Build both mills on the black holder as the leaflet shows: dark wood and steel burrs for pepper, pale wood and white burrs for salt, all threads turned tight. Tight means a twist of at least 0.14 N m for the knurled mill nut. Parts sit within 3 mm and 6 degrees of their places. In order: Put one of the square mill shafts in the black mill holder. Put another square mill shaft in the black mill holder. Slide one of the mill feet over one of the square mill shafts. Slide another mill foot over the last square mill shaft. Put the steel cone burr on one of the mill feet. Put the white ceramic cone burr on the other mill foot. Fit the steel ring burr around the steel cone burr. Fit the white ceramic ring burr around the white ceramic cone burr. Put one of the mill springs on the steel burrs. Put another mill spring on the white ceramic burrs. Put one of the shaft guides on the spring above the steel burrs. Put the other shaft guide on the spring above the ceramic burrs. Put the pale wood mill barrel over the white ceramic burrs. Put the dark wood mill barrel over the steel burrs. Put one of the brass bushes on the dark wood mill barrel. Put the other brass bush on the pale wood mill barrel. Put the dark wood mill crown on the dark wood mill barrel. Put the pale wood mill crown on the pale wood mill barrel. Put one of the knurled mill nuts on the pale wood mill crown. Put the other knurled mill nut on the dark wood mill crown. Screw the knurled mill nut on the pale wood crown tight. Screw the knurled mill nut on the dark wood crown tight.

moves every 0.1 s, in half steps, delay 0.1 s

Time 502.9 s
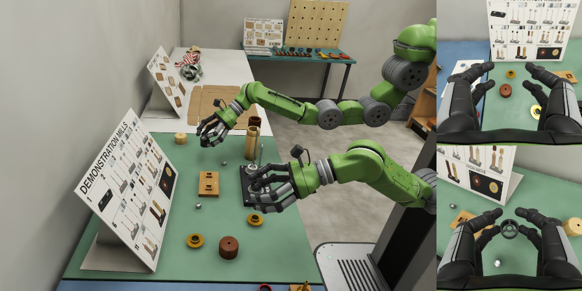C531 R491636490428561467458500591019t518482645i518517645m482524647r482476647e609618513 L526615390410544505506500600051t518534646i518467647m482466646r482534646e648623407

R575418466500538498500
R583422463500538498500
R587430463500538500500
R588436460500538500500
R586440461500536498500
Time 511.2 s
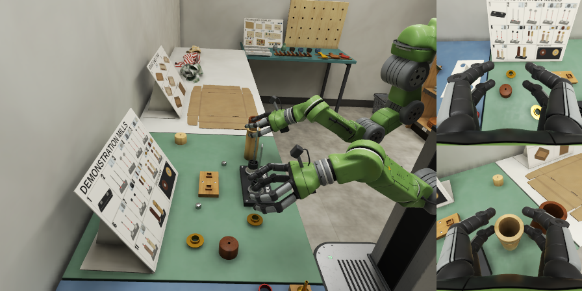C531 R537634508426553541548500588040t518472645i518527646m482532646r482467646e650633506 L526615390410544505506500600051t518534646i518467647m482466646r482534646e648623407

R500496500t500510497i500486495m500470490r500530490
R498478498t500485506i500521509m500496501r500505501
R496456496500498500500t500483507i500525510m500495501
R483430492500494500500m500494500r500507500
R470410487500490500500m500492499r500508499
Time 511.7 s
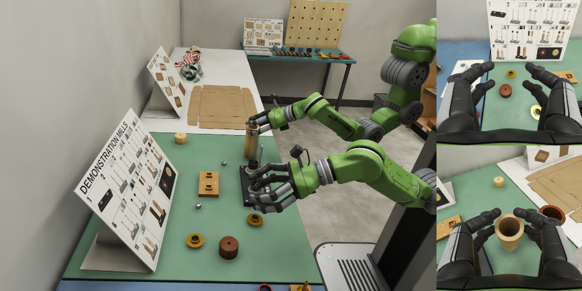C531 R537630508426553540548500588028t518476646i518520645m482533647r482467647e648632505 L526616390410544505506500600051t518534646i518467647m482466646r482534646e648623407

R462402486500486500500m500491499r500509499
R460398484500486500500m500490498r500510498
R460396484498486500500m500489498r500511498
R464396482498486502500m500488498r500512498
R467398475500484502500m500487498r500513497
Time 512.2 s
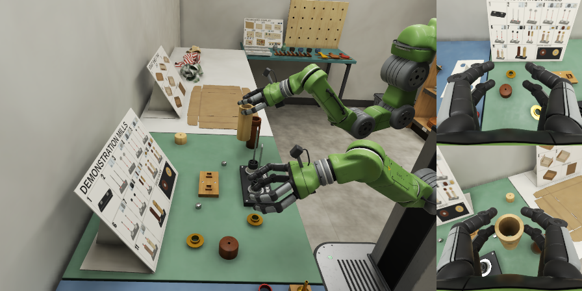C531 R526605503422554532538500593039t518473647i518527646m482532647r482467648e633619501 L526616390410544505506500600051t518534646i518467647m482466646r482534646e648623407

R474400465500484502500r500514497
R490412445500482500500m500486497r500515497
R506428425500482500500m500485496r500515496
R521448413500484502500m500484496r500516496
R529464412498486502500m500483496r500517496
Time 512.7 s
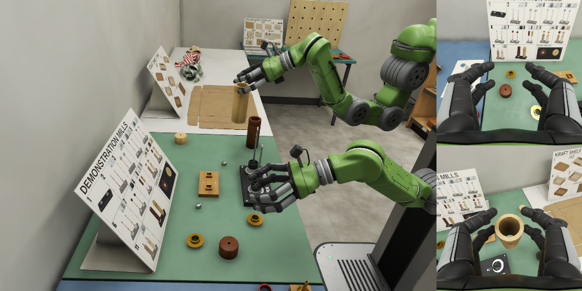C531 R521582491418553520524499597039t518473647i518527646m482532647r482468648e623604496 L526616390410544505506500600051t518534646i518467647m482466646r482534646e648623407

R529480431498488500500r500518496
R521488453m500482496r500518495
R510496479500496500500m500481495r500519495
Rr500520495
Rm500480495r500521494
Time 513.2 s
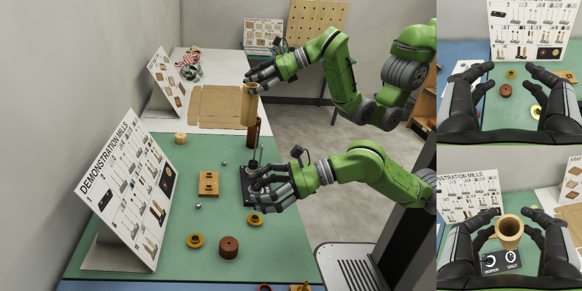C531 R526577475416553513516500599039t518473647i518527646m482532647r482468647e624601490 L526616390410544505506500600051t518534646i518467647m482466646r482534646e648623407

Rm500479494
R504498502m500478494r500522494
Rr500523494
R504498502m500477493r500523493
R504498502m500476493r500524493
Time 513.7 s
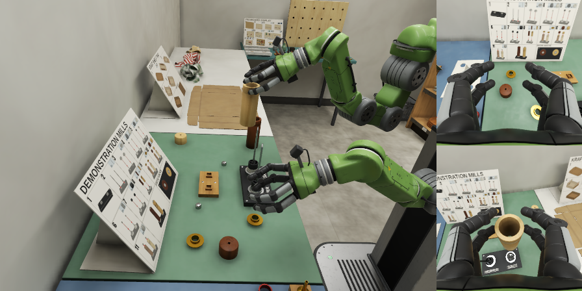C531 R526577475416553513515500599039t518473647i518527646m482532647r482468647e624601490 L526616390410544505506500600051t518534646i518467647m482466646r482534646e648623407

Rr500525493
Rm500475493r500525492
Rm500474492r500526492
hold
R512498501m500473492r500527491e500506496
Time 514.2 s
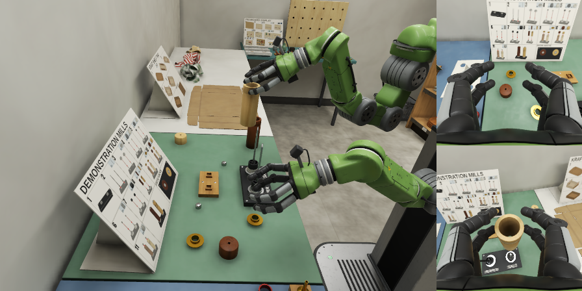C531 R526577475416553513515500599039t518473647i518527646m482532647r482468647e624601490 L526616390410544505506500600051t518534646i518467647m482466646r482534646e648623407

R530500499r500528491
R542510498m500472491r500529491
R546522497m500471491r500529490
R536544498m500471490r500530490
R518566498m500470490
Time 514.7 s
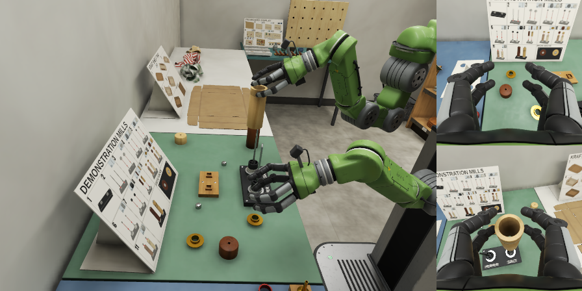C531 R533579474416553513515500599039t518473647i518527646m482532647r482468647e629606490 L526615390410544505506500600051t518534646i518467647m482466646r482534646e648624407

R504580500r500531489
R500584502m500469489r500532489
R502582502m500468489
R504580502r500533488
R504574502m500467488
